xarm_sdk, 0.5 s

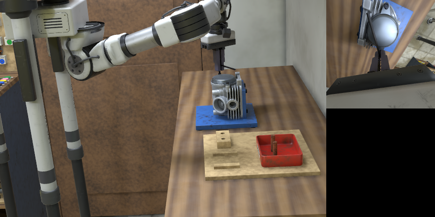R 638 241 172, 0 0 -100, -84 -54 0, 4. Base. Camera 628 -1573 657, -10 94 -32, 99 8 -8
arm.set_servo_cartesian([637.8, 241.3, 171.8, 179.9, 0.0, -57.4])
arm.set_gripper_position(33)
base.move(0.0, 0.0, 0.0)

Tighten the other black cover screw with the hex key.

arm.set_servo_cartesian([637.6, 241.3, 178.6, 179.9, 0.1, -38.3])
arm.set_gripper_position(0)
base.move(0.0, -0.1, 0.0)
